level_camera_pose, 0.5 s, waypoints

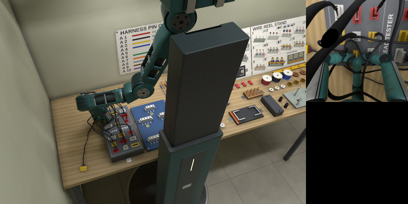R -225 1083 844, 19 98 6, -15 9 -98, 6, tips 0 -16 141, 8 5 139, 7 -4 125. Base. Camera 1924, 1 75 67, 100 -2 0
R444771461519598506485509402006t500500500i500500500m500500500 B500500500

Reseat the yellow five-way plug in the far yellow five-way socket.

R444773461520598506485509402005t500521483i477487479m501499500
